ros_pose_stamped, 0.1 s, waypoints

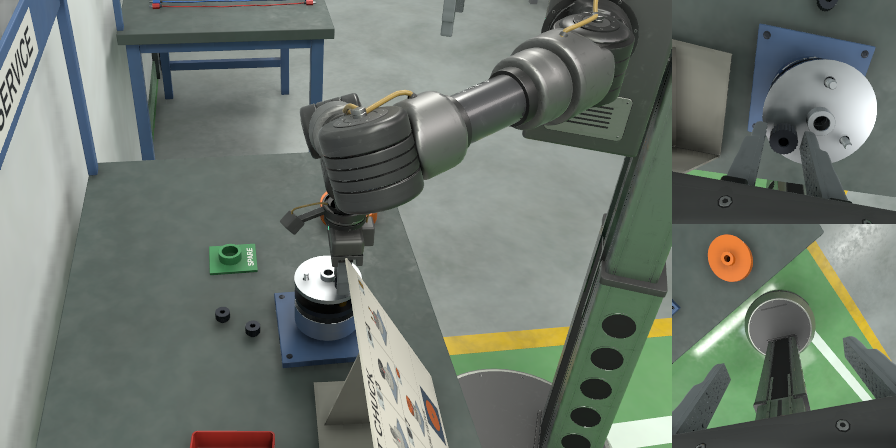R 300 -101 410, 0 0 -100, 0 -100 0, 110. L 362 371 143, 0 0 -100, 38 -92 0, 33. Base. Camera 130 1256 957, 21 -76 -61, -96 -29 3
right_pose: {position: {x: 0.3000, y: -0.1007, z: 0.4100}, orientation: {x: 1.000, y: 0.000, z: -0.001, w: 0.000}}
right_gripper: {position: 0.1100}
left_pose: {position: {x: 0.3624, y: 0.3710, z: 0.1426}, orientation: {x: 0.981, y: 0.194, z: -0.002, w: 0.002}}
left_gripper: {position: 0.0335}
base: {forward: 0.0000, left: 0.0000, turn_left: 0.000}

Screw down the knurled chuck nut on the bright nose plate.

right_pose: {position: {x: 0.2998, y: -0.1008, z: 0.4102}, orientation: {x: 1.000, y: 0.000, z: 0.000, w: 0.000}}
left_pose: {position: {x: 0.3616, y: 0.3706, z: 0.1426}, orientation: {x: 0.838, y: 0.546, z: -0.001, w: 0.002}}
